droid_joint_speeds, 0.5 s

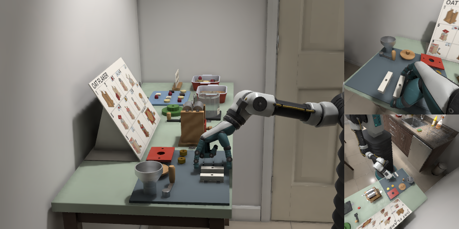R joints 1 11 105 25 -61 25, 479 -213 37, 12 49 -86, 97 -24 0, 56, tips 15 -2 125, 15 95 125, 6 44 74, -10 40 66, -21 39 59. Torso joints 444. Base. Camera 728 986 609, -10 -94 -32, -99 12 -4

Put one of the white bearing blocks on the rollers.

[0.00, -0.01, -0.04, 0.01, 0.04, -0.02, 0.48, 0.000, 0.009, 0.000, 0.000, -0.011, 0.000, 0.000, 0.000, 0.000, 0.000, 0.000, 0.000, 0.000, 0.000, 0.000, 0.000, 0.000, 0.000, 0.000]
